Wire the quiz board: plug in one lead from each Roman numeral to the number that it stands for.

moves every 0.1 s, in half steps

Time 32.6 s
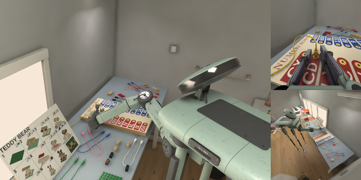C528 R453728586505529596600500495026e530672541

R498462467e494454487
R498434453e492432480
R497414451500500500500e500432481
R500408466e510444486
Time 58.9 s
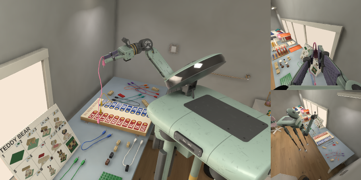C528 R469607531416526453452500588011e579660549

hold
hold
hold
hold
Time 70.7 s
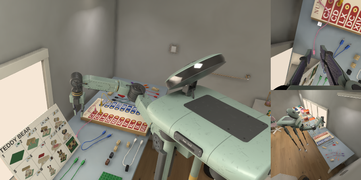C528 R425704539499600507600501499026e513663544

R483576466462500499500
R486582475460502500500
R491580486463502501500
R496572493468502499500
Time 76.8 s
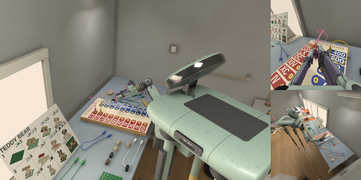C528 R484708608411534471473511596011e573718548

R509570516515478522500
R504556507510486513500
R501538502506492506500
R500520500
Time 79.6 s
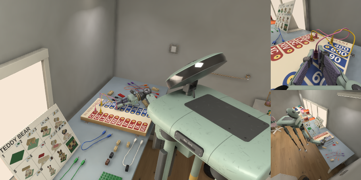C528 R485728610411528464462498592011e567723548

R493544498
R493546498500498487500
R493548498
R498506501497500499500
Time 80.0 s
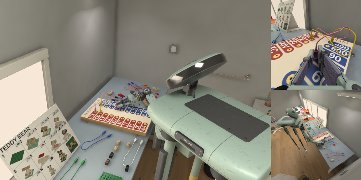C528 R485729610411529464461498592011e567722548

hold
hold
hold
R496504501
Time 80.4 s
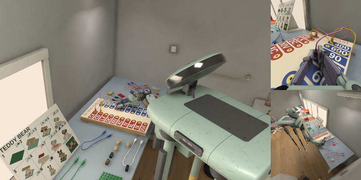C528 R485729610411529464462499592011e567723548

hold
R496504499499500498500
hold
R497504499499500498500
hold
hold
R500500500500500500500
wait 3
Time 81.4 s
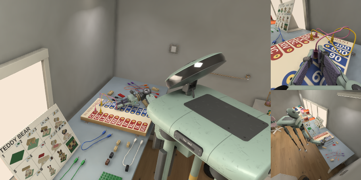C528 R485729610411529463462499592011e567723548

R500500500500500500515
hold
hold
hold
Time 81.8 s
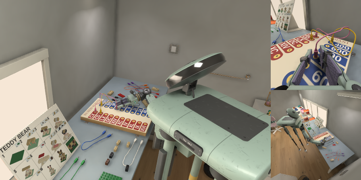C528 R485729610411529463462499592026e567723548

hold
hold
R503498501
R510488505499500498500
R524470509503498495500
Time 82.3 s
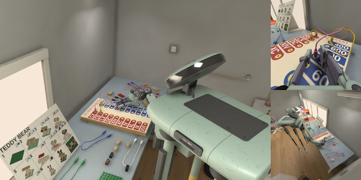C528 R487727611412530463461500592026e568722548

R537446511509494489500
R540428506516490483500
R524416490521488479500
R502416472524488476500
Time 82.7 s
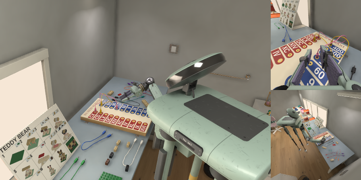C528 R493711611419545462455494589026e571710552

R484426455525486473500
R475440441525486473500
R470456430525486473500
R469476426524486476500
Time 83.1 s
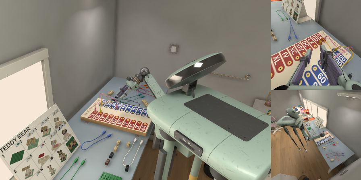C528 R487700598434567465445488582026e573702553

R467486422524486476500
R467494422524486476500e512456505
R467498422523486474500
R470498424523486474500
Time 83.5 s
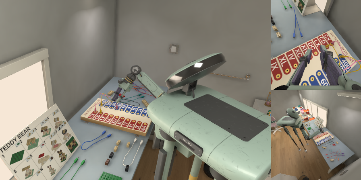C528 R480699581452583473434485574026e575694554

R467496422523484474500e483446507
R467496422523486474500e485428505
R467496420524486476500e474426504
R467500420524486476500e463430503
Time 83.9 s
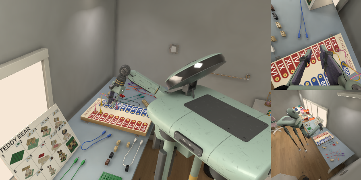C528 R474698567468593484426486565026e572681555

R467510420525486473500e458420499
R467520422525486473500e451424497
R470542425523486474500
R473562433524486476500
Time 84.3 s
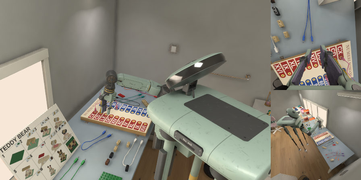C528 R467705549491600501416491554026e561667554

R476578445524486476500
R482582455524486476500
R486580469524486476500
R492570480521488479500
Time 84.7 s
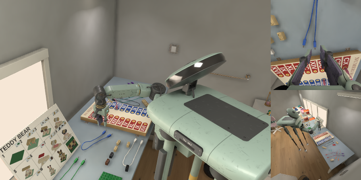C528 R463722540508598519410498544026e547664554

R497552490512494486500
R499534496506498494500
R500518500
R500508500
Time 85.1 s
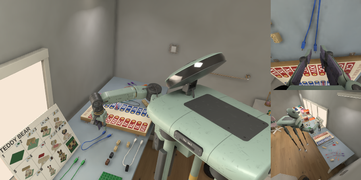C528 R463728539512596524409501542026e541665554

hold
hold
R500504500
R502522499
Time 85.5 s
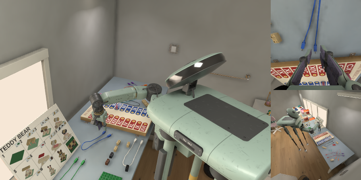C528 R463729539512596524409501542026e541666554

R504540501498500501500
R503542501
R501534502
R500522500
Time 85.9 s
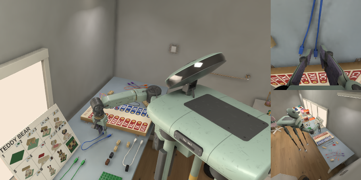C528 R463737540512597523409501542026e542670555

R500512500
R500504500
hold
R500502500500500500474
hold
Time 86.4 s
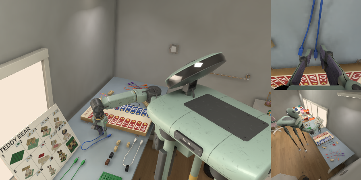C528 R463738540511597523409500542025e542670555

hold
hold
hold
hold
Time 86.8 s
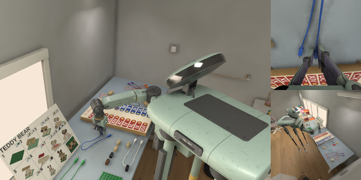C528 R463738540511597523409501542011e542671555

hold
hold
R500492500
R500480500501500502500
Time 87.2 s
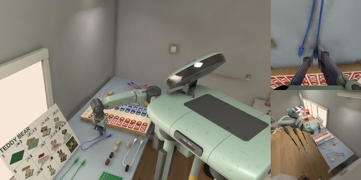C528 R463738540511597523409501542011e542670555

R501460504498504507500
R502440508492510515500
R503424518486514521500
R503416530481516527500e566500503
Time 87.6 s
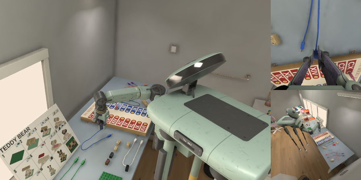C528 R464726541503598517412494548011e549667555

R503412543482518529500e568508502
R503412556482520529500e563508499
R503416564482520529500
R502426568480520529500
